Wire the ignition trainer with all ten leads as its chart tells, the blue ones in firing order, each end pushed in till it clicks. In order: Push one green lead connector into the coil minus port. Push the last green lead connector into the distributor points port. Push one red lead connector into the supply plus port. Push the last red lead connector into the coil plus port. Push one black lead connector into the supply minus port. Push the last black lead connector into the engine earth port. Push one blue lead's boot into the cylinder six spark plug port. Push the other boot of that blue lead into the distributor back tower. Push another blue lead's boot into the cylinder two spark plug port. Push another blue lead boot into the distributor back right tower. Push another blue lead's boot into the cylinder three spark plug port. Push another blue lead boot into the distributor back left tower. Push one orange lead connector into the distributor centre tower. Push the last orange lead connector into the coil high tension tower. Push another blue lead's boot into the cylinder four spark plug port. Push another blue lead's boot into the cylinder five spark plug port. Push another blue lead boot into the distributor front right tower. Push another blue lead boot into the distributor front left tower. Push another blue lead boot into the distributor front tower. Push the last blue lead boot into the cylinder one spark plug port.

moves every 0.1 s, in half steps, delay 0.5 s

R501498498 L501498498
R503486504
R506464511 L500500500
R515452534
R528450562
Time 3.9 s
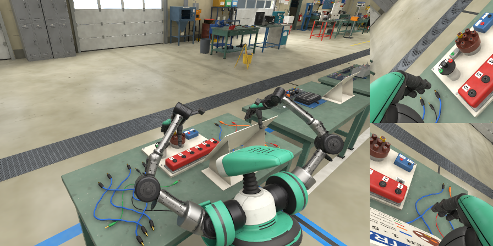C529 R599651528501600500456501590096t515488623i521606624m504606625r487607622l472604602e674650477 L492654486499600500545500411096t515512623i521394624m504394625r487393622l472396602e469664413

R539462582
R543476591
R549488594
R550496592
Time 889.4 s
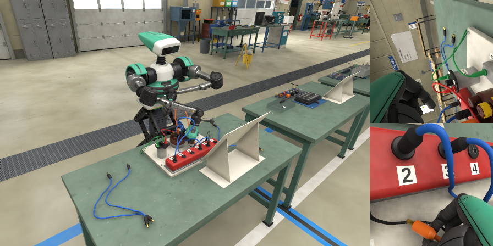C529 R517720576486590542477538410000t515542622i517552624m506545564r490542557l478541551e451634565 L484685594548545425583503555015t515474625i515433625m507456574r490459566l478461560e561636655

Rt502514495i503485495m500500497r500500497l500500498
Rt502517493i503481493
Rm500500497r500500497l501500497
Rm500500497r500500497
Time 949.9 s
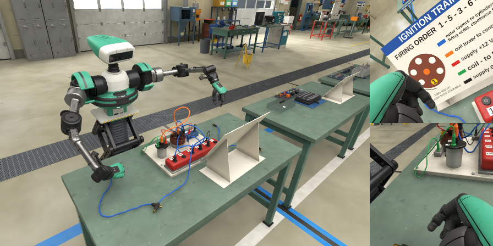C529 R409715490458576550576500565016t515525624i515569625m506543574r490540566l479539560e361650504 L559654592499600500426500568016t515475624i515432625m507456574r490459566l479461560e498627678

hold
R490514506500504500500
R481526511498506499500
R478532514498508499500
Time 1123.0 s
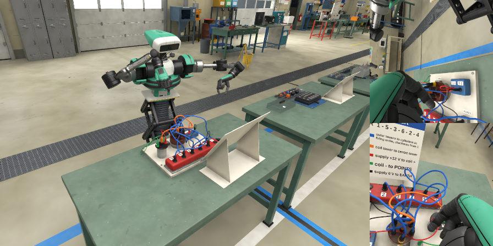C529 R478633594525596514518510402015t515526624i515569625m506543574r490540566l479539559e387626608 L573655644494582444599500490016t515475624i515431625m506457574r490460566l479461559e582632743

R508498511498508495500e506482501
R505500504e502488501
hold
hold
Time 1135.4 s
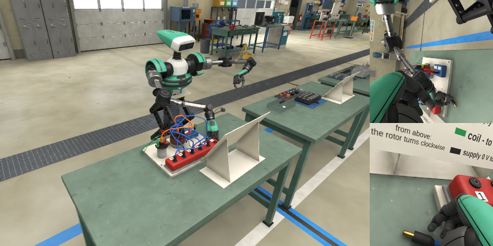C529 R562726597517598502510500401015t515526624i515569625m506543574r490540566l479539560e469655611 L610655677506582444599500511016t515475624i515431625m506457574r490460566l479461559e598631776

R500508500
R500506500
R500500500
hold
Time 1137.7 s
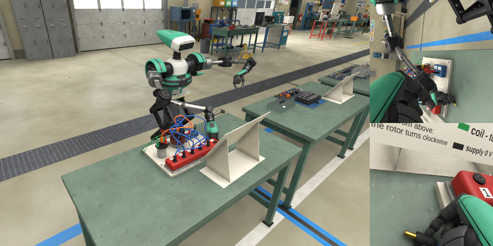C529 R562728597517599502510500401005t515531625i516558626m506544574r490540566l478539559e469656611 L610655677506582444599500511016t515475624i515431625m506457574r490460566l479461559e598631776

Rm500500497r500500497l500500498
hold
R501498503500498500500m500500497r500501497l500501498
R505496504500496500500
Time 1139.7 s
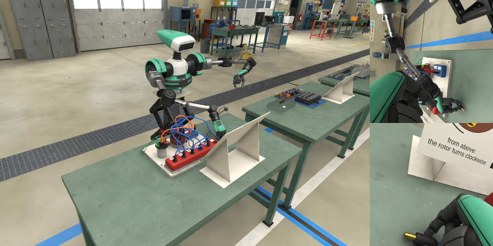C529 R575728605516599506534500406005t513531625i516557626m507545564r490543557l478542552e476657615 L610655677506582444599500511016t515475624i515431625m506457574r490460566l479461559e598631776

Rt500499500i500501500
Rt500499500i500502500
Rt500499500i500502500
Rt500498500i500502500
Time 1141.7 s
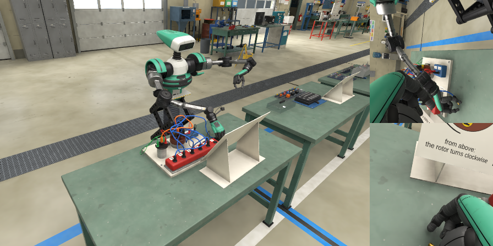C529 R574728605530594514541501409016t515525625i515568626m507543574r490541565l478539559e468658611 L610655677506582444599500511016t515475624i515431625m506457574r490460566l479461559e598631776

R494500499510490478500
hold
R500498500502498496500
hold
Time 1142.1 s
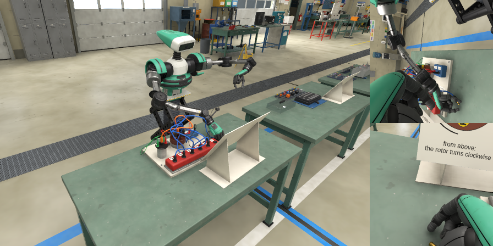C529 R573728605542587524548500412016t515525625i515568625m507543574r490540566l479539560e459660610 L610655677506582444599500511016t515475624i515431625m506457574r490460566l479461559e598631776

hold
R500488500495500511500
R499476502488500521500e523462489
R496472503484500525500
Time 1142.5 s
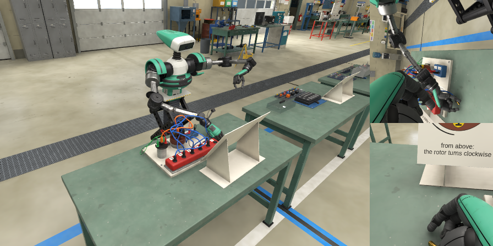C529 R573728605549582529552499415016t515525625i515568625m507543574r490540566l479539560e455662610 L610655677506582444599500511016t515475624i515431625m506457574r490460566l479461559e598631776

R491478500484502525500
R485490499490512517500
R481500498497524507500
R480502500501530503500
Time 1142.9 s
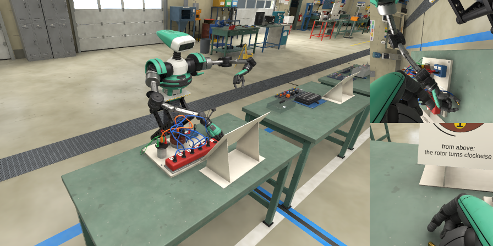C529 R573726605543586526552500415016t515525625i515568625m507543574r490540566l479539560e457658609 L610655677506582444599499511016t515475624i515431625m506457574r490460566l479461559e598631776

R482502500502530501500e503508504
R482504500500530500500e505506503
R482504500500530500500
R482504500502530501500
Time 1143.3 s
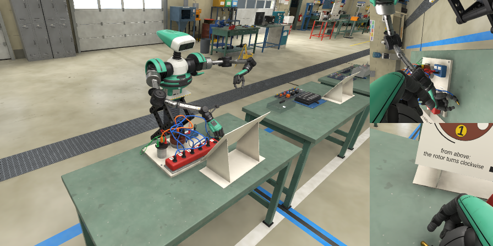C529 R569723605534593516544499410016t515525625i515568625m507543574r490540566l479539560e460655608 L610655677506582444599500511016t515475624i515431625m506457574r490460566l479461559e598631776

R483502499502530501500
R487504499499518502500
hold
hold
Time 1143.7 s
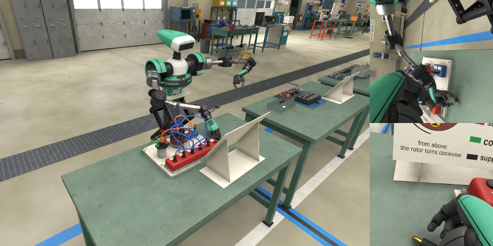C529 R565724604537592509523500403016t515525625i515568625m507543574r490540566l479539560e460657609 L610655677506582444599500511016t515475624i515431625m506457574r490460566l479461559e598631776

R500498500500500500500
hold
R496502503501504503500
R496506505500508504500
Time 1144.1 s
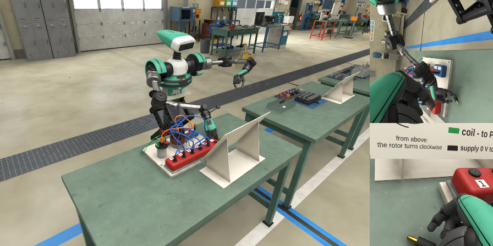C529 R563724604537593503509500400016t515525625i515568625m507543574r490540566l479539560e461659610 L610655677506582444599500511016t515475624i515431625m506457574r490460566l479461559e598631776

R496508505500508504500
R496508503
R496510500499502502500
R497510501499502502500
R500510500
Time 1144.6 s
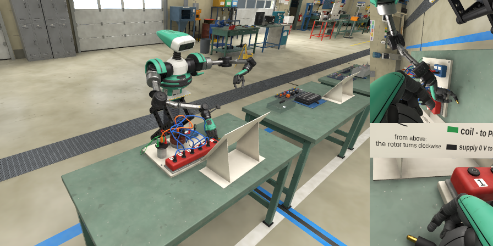C529 R562725604536593503506500400016t515525625i515568625m507543574r490540566l479539560e462660610 L610655677506582444599500511016t515475624i515431625m506457574r490460566l479461559e598631776

R500510500
R500508500
hold
R500500500
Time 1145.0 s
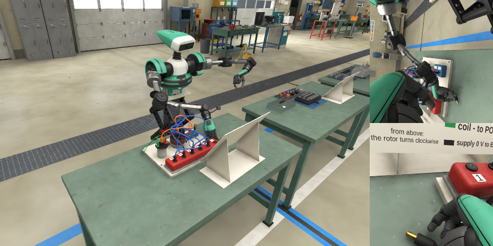C529 R562727605535594501504500400016t515525625i515568625m507543574r490540566l479539560e463661611 L610655677506582444599500511016t515475624i515431625m506457574r490460566l479461559e598631776

hold
hold
hold
hold
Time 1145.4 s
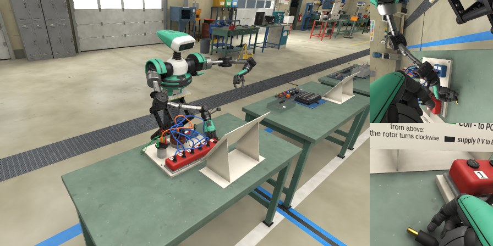C529 R562728605534594501504500400015t515525625i515568625m507543574r490540566l479539560e463661611 L610655677506582444599500511016t515475624i515431625m506457574r490460566l479461559e598631776

hold
R497498501500508500500t500500499
R497498501500514500500
R497500501500510500500
R498502499500504500500
R500500500t500500501
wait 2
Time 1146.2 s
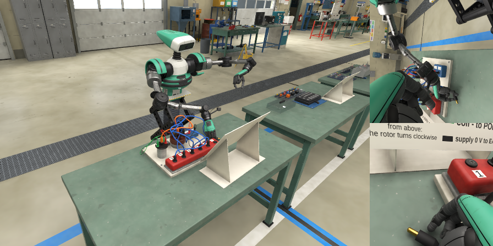C529 R561728605534594500499500400015t515526624i515568625m507543574r490540566l479539560e464662612 L610655677506582444599500511016t515475624i515431625m506457574r490460566l479461559e598631776

Rt500502500i499499500
Rt500506500i500496501
Ri500496500
Rt500505500i500495500
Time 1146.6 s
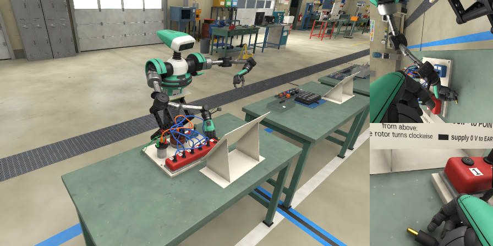C529 R561728605534594499497500400016t515525624i515568625m507543574r490540566l479539560e465662612 L610655677506582444599500511016t515475624i515431625m506457574r490460566l479461559e598631776

Rt500505500i500493500
Rt500505500i500495500
Rt500501500
Rt501510497i502490497m500500499r500500499l500500499
Rt501518494i503482494m500500497r500500497l500500497
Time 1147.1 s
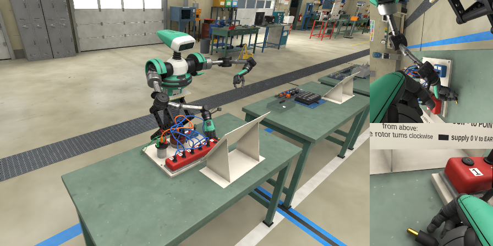C529 R561728605534594499497500400009t515531625i515565626m507543574r490540566l479539560e465662612 L610655677506582444599500511016t515475624i515431625m506457574r490460566l479461559e598631776

hold
Rt501511497i502489497m500500497r500500497l501500497
Rm500500497r500500497l501501498
Rm500500497l501501498
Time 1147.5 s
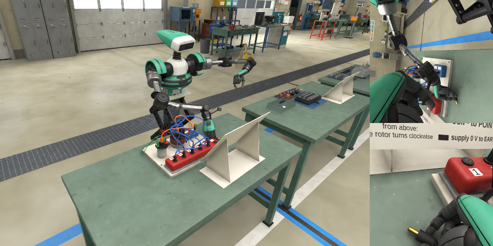C529 R561728605534594499497500400005t515532625i515562626m507543574r490540566l479539560e465662612 L610655677506582444599500511016t515475624i515431625m506457574r490460566l479461559e598631776

Rt501512496i501489496m500500497r500500497l500500498
Rm500500497l500500498
Rm500500497r500501497l500500498
R500492500
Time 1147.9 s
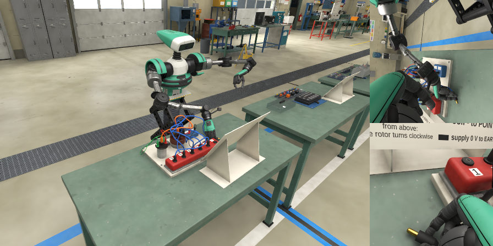C529 R561728605534594499497500400004t515533625i516560626m507543571r490540562l479539556e465662612 L610655677506582444599500511016t515475624i515431625m506457574r490460566l479461559e598631776

R499484502m500500497l500501498
R498482499r499501498
R498486499
Rm500501499r500501499l500501499
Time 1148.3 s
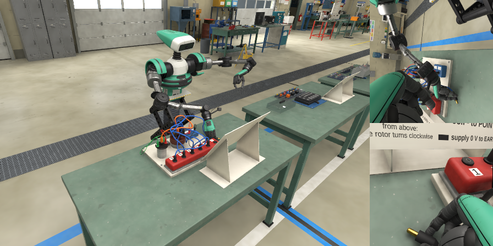C529 R561728605534594499497500400004t515533625i516560625m507544567r490540559l479540553e465662612 L610655677506582444599500511016t515475624i515431625m506457574r490460566l479461559e598631776

R500496500
Rr500502499
hold
hold
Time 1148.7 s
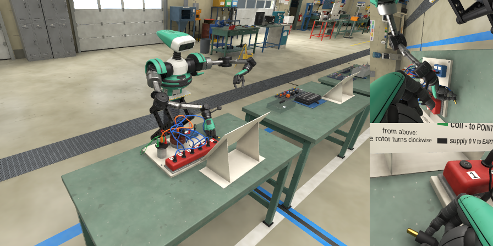C529 R561725605534594499497500400004t515533625i516560625m507544564r490541557l478541552e464661612 L610655677506582444599500511016t515475624i515431625m506457574r490460566l479461559e598631776

hold
Rt502517495i503485495
Rt502520494i503482494
Ri503482493
hold
Rt502520493i503481493
hold
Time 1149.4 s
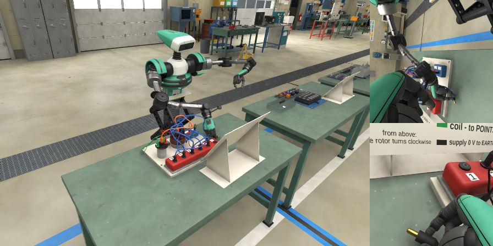C529 R561725605534594499497500400004t515533625i516560625m507545563r490543556l478542551e464661612 L610655677506582444599500511016t515475624i515431625m506457574r490460566l479461559e598631776

hold
hold
hold
hold
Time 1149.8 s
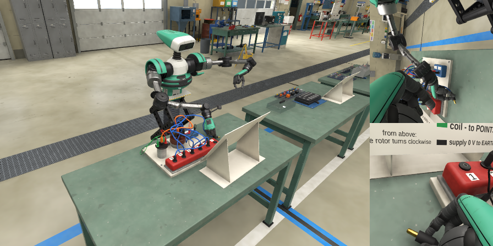C529 R561725605534594499497500400004t515534625i516559625m507545563r490543556l478542551e464661612 L610655677506582444599500511016t515475624i515431625m506457574r490460566l479461559e598631776

hold
hold
hold
hold
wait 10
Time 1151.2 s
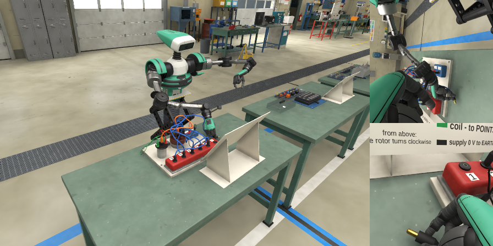C529 R561725605534594499497500400003t514534625i516559626m507545563r490543556l478542551e464661612 L610655677506582444599500511016t515475624i515431625m506457574r490460566l479461559e598631776

R501474503
R503444504499500502500
R504418500496496509500t503522492i504479492e510460487
R506408496491490520500e524446487
R508410488486484531500t503526490i504476490
R506426483483482541500t504529488i503473487
R506440478481480544500t505531487i503471486
R505452476480480543500t506532486i504470485
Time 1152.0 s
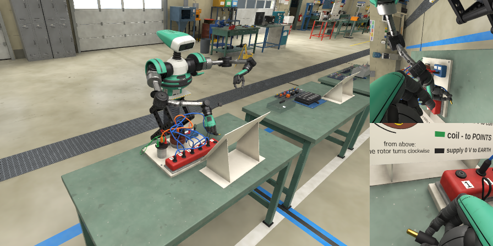C529 R562715605532595498498499400003t514534625i516559626m507545563r490543556l478542551e465657610 L610655677506582444599500511016t515475624i515431625m506457574r490460566l479461559e598631776

R504464473480480543500
R503472470481480544500t508535483i506467482e542460515
R501476470480480546500t509537481i507465480
R502480468479478545500
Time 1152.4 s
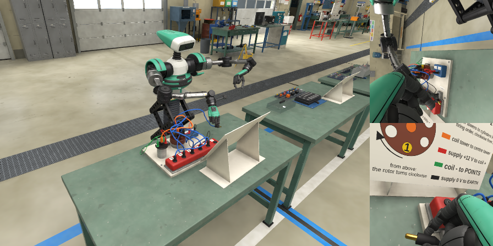C529 R562698601506599490512489401002t512535624i517558626m507545563r490543556l478542551e473646610 L610655677506582444599500511016t515475624i515431625m506457574r490460566l479461559e598631776

R502488468480478543500t509537481i507464479
R500490467480480543500
R499494464480480543500
R497496463480478543500
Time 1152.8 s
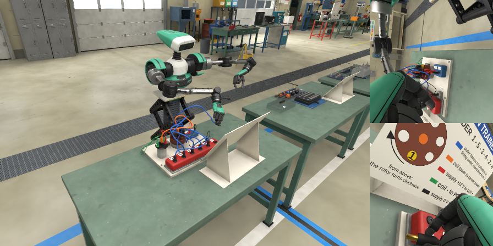C529 R562691595476594475532483407001t511535624i516558626m507545563r490543556l478542551e482638613 L610655677506582444599499511016t515475624i515431625m506457574r490460566l479461559e598631776

R496502461481478544500
R495506458481478544500e522494515
R494512457480480543500
R494518455481480540500
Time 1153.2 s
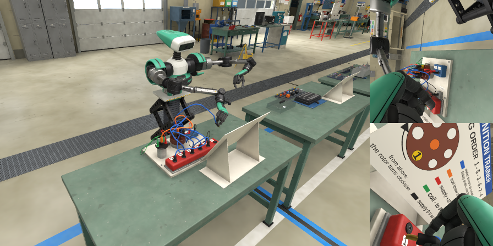C529 R561689587453577457551485415001t510536624i516558626m507545563r490543556l478542551e488635617 L610655677506582444599500511016t515475624i515431625m506457574r490460566l479461559e598631776

R494534455488484530500
R495542458492490516500
R496542471497496507500
R499534488
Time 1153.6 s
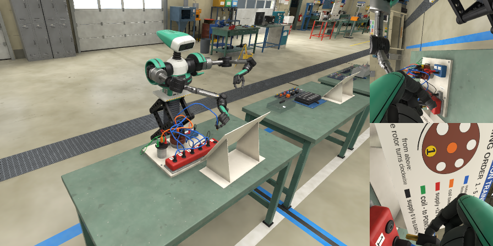C529 R559689577439551440567494426001t510536624i516558626m507545563r490543556l478542551e492634620 L610655677506582444599500511016t515475624i515431625m506457574r490460566l479461559e598631776

R501520498
hold
hold
hold
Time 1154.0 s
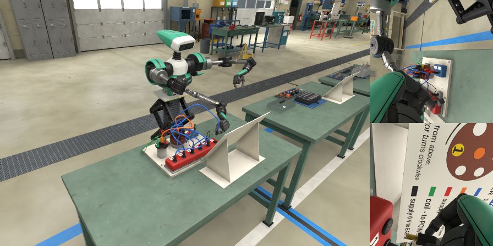C529 R558696569437538432573500432001t510536624i516558626m507545563r490543556l478542551e494640622 L610655677506582444599500511016t515475624i515431625m506457574r490460566l479461559e598631776

hold
hold
hold
hold
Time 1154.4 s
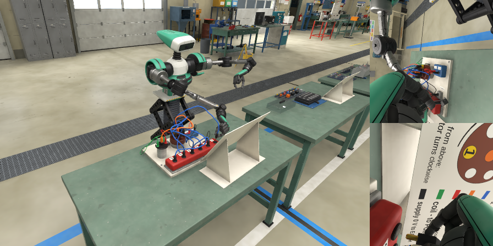C529 R558699568437538432573500432001t510536624i516558626m507545563r490543556l478542551e494641623 L610655677506582444599500511016t515475624i515431625m506457574r490460566l479461559e598631776

Rt510537481
hold
hold
hold
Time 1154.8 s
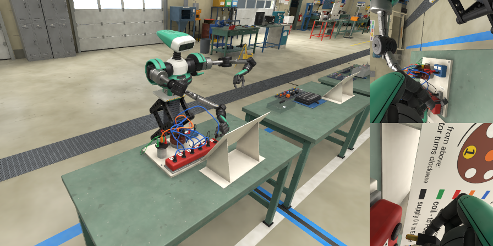C529 R558699568437538432573500432001t510536624i516558626m507545563r490543556l478542551e494641622 L610655677506582444599500511016t515475624i515431625m506457574r490460566l479461559e598631776

hold
hold
hold
hold
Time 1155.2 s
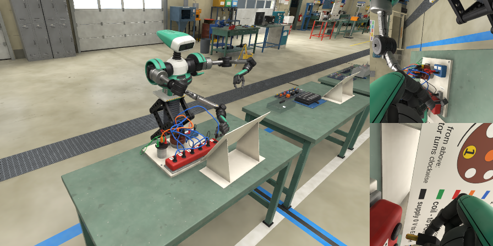C529 R558699568437538432573500432001t511536624i516558626m507545563r490543556l478542551e494641622 L610655677506582444599500511016t515475624i515431625m506457574r490460566l479461559e598631776

hold
hold
hold
hold
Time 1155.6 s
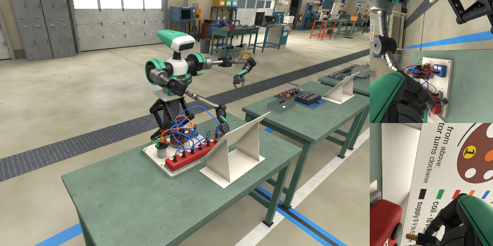C529 R558699568437538432573500432001t511535624i516558626m507545563r490543556l478542551e494641622 L610655677506582444599500511016t515475624i515431625m506457574r490460566l479461559e598631776

hold
hold
hold
hold
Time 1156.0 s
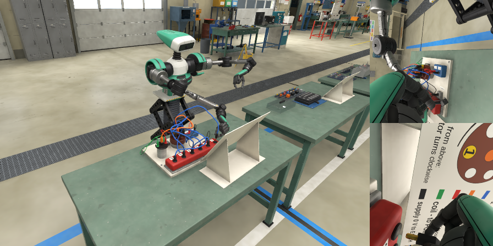C529 R558699568437538432573500432001t511535624i516558626m507545563r490543556l478542551e494641622 L610655677506582444599500511016t515475624i515431625m506457574r490460566l479461559e598631776

hold
hold
hold
hold
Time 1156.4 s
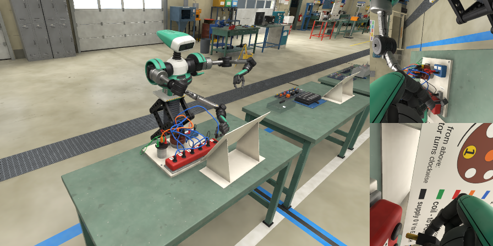C529 R558699568437538432573500432001t511535624i516558626m507545563r490543556l478542551e494641622 L610655677506582444599500511016t515475624i515431625m506457574r490460566l479461559e598631776

hold
hold
hold
hold
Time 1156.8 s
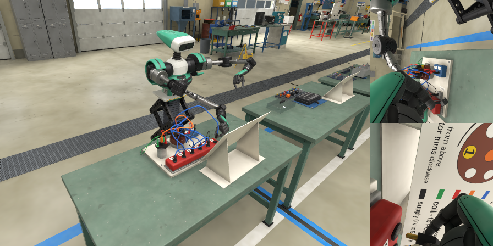C529 R558699568437538432573500432001t512535624i516558626m507545563r490543556l478542551e494641622 L610655677506582444599500511016t515475624i515431625m506457574r490460566l479461559e598631776

hold
hold
hold
hold
hold
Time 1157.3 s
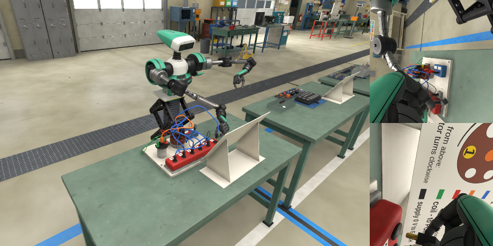C529 R558699568437538432573500432001t512535624i516558626m507545563r490543556l478542551e494641622 L610655677506582444599500511016t515475624i515431625m506457574r490460566l479461559e598631776

hold
hold
hold
hold
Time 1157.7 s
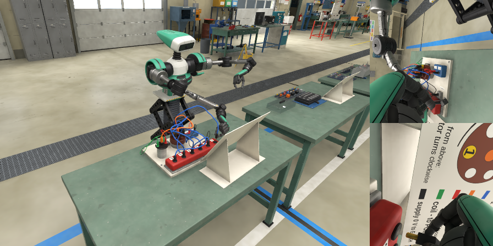C529 R558699568437538432573500432001t512535624i516558626m507545563r490543556l478542551e494641622 L610655677506582444599500511016t515475624i515431625m506457574r490460566l479461559e598631776

hold
hold
hold
hold
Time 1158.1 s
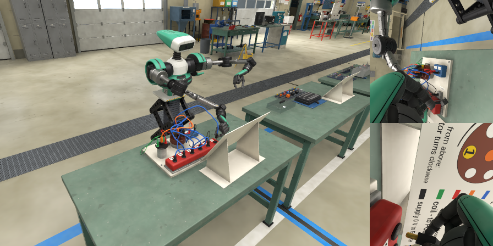C529 R558699568437538432573500432001t512535624i516558626m507545563r490543556l478542551e494641622 L610655677506582444599500511016t515475624i515431625m506457574r490460566l479461559e598631776

hold
hold
hold
hold
